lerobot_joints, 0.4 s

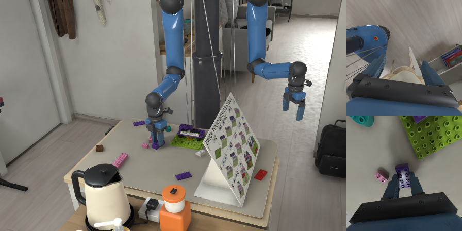R joints 26 -5 101 0 -96 21, 374 -356 35, 1 0 -100, 72 69 0, 30. L joints 15 -2 114 0 -112 -93, 406 301 125, 1 0 -100, 98 20 1, 94. Torso joints 764. Base. Camera 1739 -419 938, -87 9 -49, 14 99 -6
{"right_j1.pos": 25.6, "right_j2.pos": -5.2, "right_j3.pos": 101.0, "right_j4.pos": 0.1, "right_j5.pos": -95.5, "right_j6.pos": 20.8, "right_grip.pos": 32, "left_j1.pos": 14.5, "left_j2.pos": -1.5, "left_j3.pos": 113.5, "left_j4.pos": -0.2, "left_j5.pos": -111.6, "left_j6.pos": -92.8, "left_grip.pos": 100, "t1.pos": 763.6, "forward.pos": 0.0, "left.pos": 0.0, "turn_left.pos": 0.0}

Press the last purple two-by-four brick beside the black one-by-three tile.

{"right_j1.pos": 24.4, "right_j2.pos": -5.8, "right_j3.pos": 106.1, "right_j4.pos": -0.1, "right_j5.pos": -100.1, "right_j6.pos": 18.1, "right_grip.pos": 1, "left_j1.pos": 14.6, "left_j2.pos": -1.6, "left_j3.pos": 113.5, "left_j4.pos": -0.1, "left_j5.pos": -111.6, "left_j6.pos": -92.8, "left_grip.pos": 100, "t1.pos": 763.6, "forward.pos": 0.0, "left.pos": 0.0, "turn_left.pos": 0.0}
